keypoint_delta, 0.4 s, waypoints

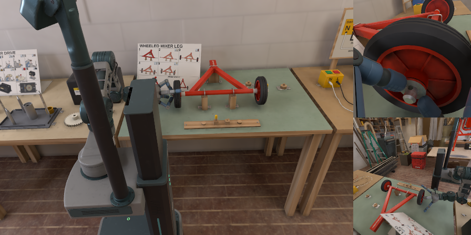R -57 777 1270, 94 21 26, 0 78 -63, 26, tips 0 -22 128, 122 0 140, 0 23 127, -121 0 140. Base. Camera 875, -4 60 80, 100 6 0

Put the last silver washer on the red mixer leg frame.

R505500500499512490499489509t500506496i503500497m500490492r496500496 B500500500
